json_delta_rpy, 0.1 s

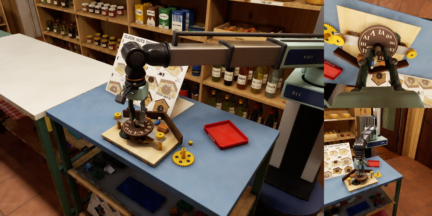R 758 -460 116, 0 0 -100, 25 -97 0, 28. Base. Camera 1303 66 621, -67 -52 -53, -61 79 0

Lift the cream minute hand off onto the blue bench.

{"arm": {"grip": 0.09}}
